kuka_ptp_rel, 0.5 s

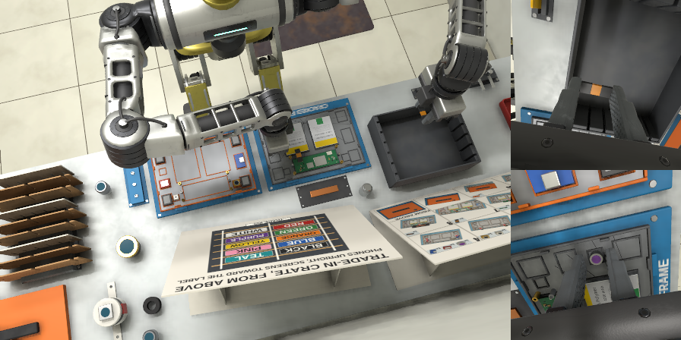R joints 104 7 -100 108 -79 78 8, 320 41 18, 0 0 -100, -100 0 0, 23. L joints 126 81 -110 110 -80 102 -62, 362 395 99, 0 0 -100, 100 -1 0, 33. Torso joints 229. Base. Camera 668 -67 989, -29 5 -96, 25 97 -2

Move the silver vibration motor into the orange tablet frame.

R: PTP_REL {A1 -0.26, A2 0.01, A3 -0.28, A4 0.16, A5 -0.37, A6 -0.26, A7 0.15}
R: GRIP(10.3)
L: GRIP(29.2)
